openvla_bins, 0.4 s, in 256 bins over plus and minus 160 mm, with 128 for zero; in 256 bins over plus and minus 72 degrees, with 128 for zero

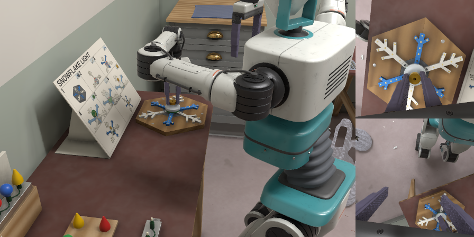R 240 -252 1326, 0 86 51, -63 39 -67, 128. L -20 -67 1420, 0 86 51, -98 9 -15, 27. Base. Camera 1529, 0 -86 -51

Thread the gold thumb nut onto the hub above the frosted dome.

128 128 128 128 128 128 255 128 128 128 128 132 131 84 128 128 128
